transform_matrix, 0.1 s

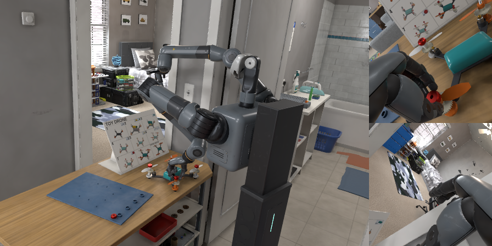R 685 -26 470, 24 -36 -90, 86 -36 37, 96, tips 17 -13 122, 29 106 123, 6 107 125, -18 107 121. L 315 120 85, 2 0 -100, -94 -34 -2, 20, tips 20 -29 123, 25 -67 125, 6 -64 125, -14 -43 56. Base. Camera -689 1024 828, 70 -64 -32, -65 -75 8
right matrix: 0.452 0.859 0.240 0.685 0.864 -0.355 -0.356 -0.026 -0.220 0.368 -0.903 0.470; gripper: 0.096; thumb: 0.017 -0.013 0.122; index: 0.029 0.106 0.123; middle: 0.006 0.107 0.125; ring: -0.018 0.107 0.121
left matrix: 0.345 -0.938 0.025 0.315 -0.939 -0.345 0.005 0.120 0.004 -0.025 -1.000 0.085; gripper: 0.020; thumb: 0.020 -0.029 0.123; index: 0.025 -0.067 0.125; middle: 0.006 -0.064 0.125; ring: -0.014 -0.043 0.056
base: 0.000 0.000 0.000

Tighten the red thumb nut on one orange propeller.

right index: 0.029 0.106 0.124
left matrix: 0.480 -0.877 0.024 0.316 -0.878 -0.479 0.008 0.119 0.004 -0.025 -1.000 0.085; gripper: 0.023; thumb: 0.020 -0.028 0.123; index: 0.025 -0.070 0.125; middle: 0.006 -0.066 0.125; ring: -0.013 -0.043 0.057
